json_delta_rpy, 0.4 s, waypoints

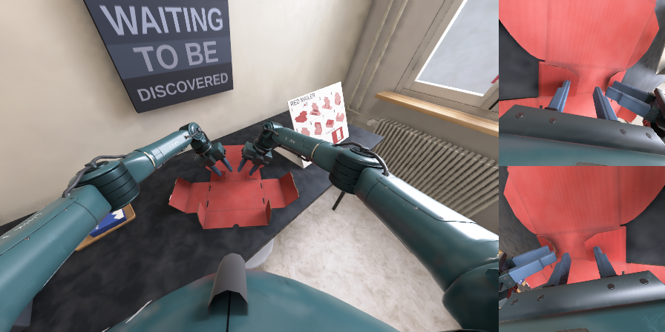R 619 -35 35, 1 46 -89, -1 -89 -46, 44. L 623 53 37, -2 -47 -88, -2 -88 47, 44. Base. Camera 113 -7 520, 74 -6 -67, -9 -100 0

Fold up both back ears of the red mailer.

{"right": {"position": {"x": 0.1, "y": -24.6, "z": 55.9}, "rotation": {"roll": -1.6, "pitch": 0.2, "yaw": 0.1}, "grip": 0.50}, "left": {"position": {"x": 0.9, "y": 25.2, "z": 56.2}, "rotation": {"roll": 1.6, "pitch": -0.1, "yaw": -0.1}, "grip": 0.50}, "base": {"forward": 0.1, "left": 0.0, "turn_left": 0.0}}
